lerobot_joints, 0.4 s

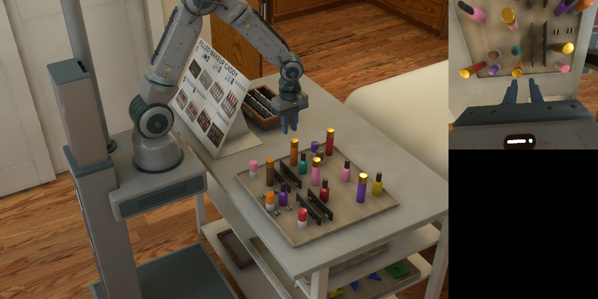R joints 2 24 -14 118 11 40 -114, 482 -78 155, 0 0 -100, -100 -1 0, 24. Torso joints 487. Camera -311 -1344 1161, 33 74 -59, 90 -44 -5
{"j1.pos": 1.9, "j2.pos": 23.7, "j3.pos": -14.3, "j4.pos": 117.8, "j5.pos": 11.2, "j6.pos": 40.0, "j7.pos": -114.3, "grip.pos": 22, "t1.pos": 486.7}

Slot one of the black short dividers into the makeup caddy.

{"j1.pos": 13.0, "j2.pos": 28.1, "j3.pos": -12.2, "j4.pos": 121.6, "j5.pos": 13.6, "j6.pos": 32.0, "j7.pos": -125.4, "grip.pos": 22, "t1.pos": 486.7}
